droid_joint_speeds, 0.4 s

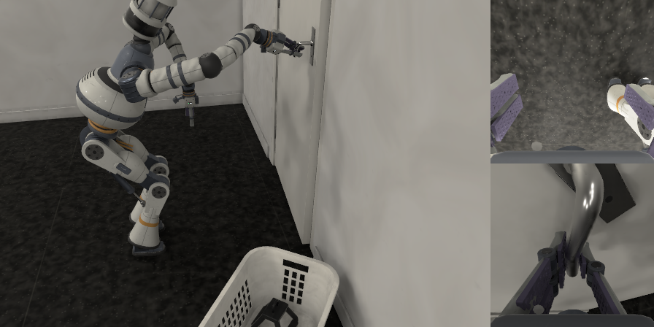R joints 137 18 91 66 -122 -52 98, 728 -63 968, 88 18 -43, -19 -71 -68, 14. L joints 139 65 19 124 -121 -42 68, 280 331 504, 0 0 -100, 0 -100 0, 120. Torso joints 304. Camera 182 -1819 1533, 15 84 -52, 98 -18 -1

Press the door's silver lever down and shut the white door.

[-0.06, -0.18, 0.07, -0.51, 0.26, 0.20, -0.46, 1.00, 0.00, 0.00, 0.00, 0.00, 0.00, 0.00, 0.00, 0.00, 0.001]
